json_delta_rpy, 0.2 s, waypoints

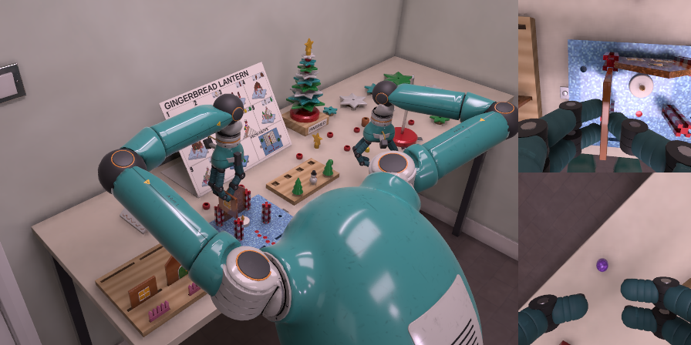R 293 -470 84, 1 0 -100, 67 74 0, 24, tips 0 -21 130, 12 20 130, -12 20 130. L 422 -5 151, -1 7 -100, 0 -100 -7, 1, tips 0 10 145, 12 -8 146, -12 -8 146. Base. Camera -364 642 937, 59 -57 -58, -69 -72 0

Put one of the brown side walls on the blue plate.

{"right": {"position": {"x": -0.1, "y": 0.0, "z": -0.2}, "rotation": {"roll": -0.1, "pitch": -0.2, "yaw": -0.2}, "grip": 0.18, "thumb": {"thumb_x": 0.0, "thumb_y": 0.1, "thumb_z": 0.1}, "index": {"index_x": 0.0, "index_y": 0.2, "index_z": 0.1}, "middle": {"middle_x": 0.0, "middle_y": 0.2, "middle_z": 0.1}}, "left": {"position": {"x": 0.1, "y": 0.0, "z": -6.3}, "thumb": {"thumb_x": 0.0, "thumb_y": -13.7, "thumb_z": -6.6}, "index": {"index_x": 0.0, "index_y": 12.1, "index_z": -5.2}, "middle": {"middle_x": 0.0, "middle_y": 12.1, "middle_z": -5.2}}, "base": {"forward": 0.0, "left": 0.2, "turn_left": 0.0}}
